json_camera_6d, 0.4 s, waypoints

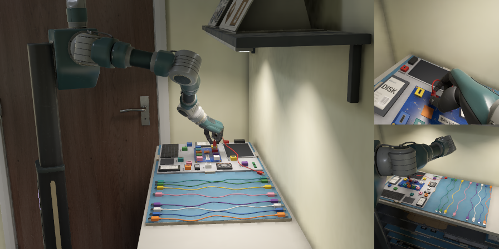R 117 73 1959, 5 83 56, 100 -7 1, 4, tips 16 34 124, 15 60 126, 6 45 63, -10 43 56, -21 42 51. Camera 593, -3 -97 -23
{"arm": {"position": [0.117, 0.073, 1.959], "rotation": [-0.045, -0.557, 0.829, 0.998, -0.066, 0.010], "gripper": 0.004, "thumb": [0.016, 0.034, 0.124], "index": [0.015, 0.060, 0.126], "middle": [0.006, 0.045, 0.063], "ring": [-0.010, 0.043, 0.056], "little": [-0.021, 0.042, 0.051]}}

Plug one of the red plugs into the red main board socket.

{"arm": {"position": [0.117, 0.075, 1.960], "rotation": [-0.045, -0.557, 0.829, 0.998, -0.067, 0.009], "gripper": 0.000, "thumb": [0.016, 0.041, 0.122], "index": [0.017, 0.052, 0.123], "middle": [0.006, 0.045, 0.063], "ring": [-0.010, 0.042, 0.056], "little": [-0.021, 0.042, 0.051]}}
